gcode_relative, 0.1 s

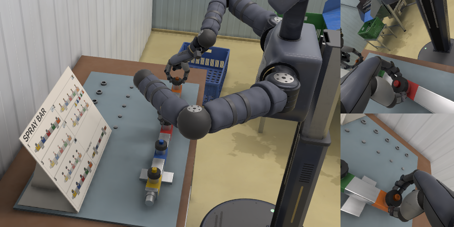R 442 -151 104, 0 1 -100, 100 -4 0, 34, tips 14 20 124, 24 69 125, 6 68 125, -10 43 56, -22 41 51. L 429 135 104, 0 0 -100, 60 80 0, 34, tips 15 -21 124, 24 -70 125, 6 -70 125, -10 -42 56, -22 -41 51. Camera 244 1467 1063, 11 -81 -57, -98 -17 5

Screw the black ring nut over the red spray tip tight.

T1 G91 G1 X-0.4 Y0.7 Z-0.3 A0.2 B0.4 C-11.0 S19.7
T2 G91 G1 X-0.1 Y0.6 Z-0.1 A0.3 B0.2 C-11.0 S19.8
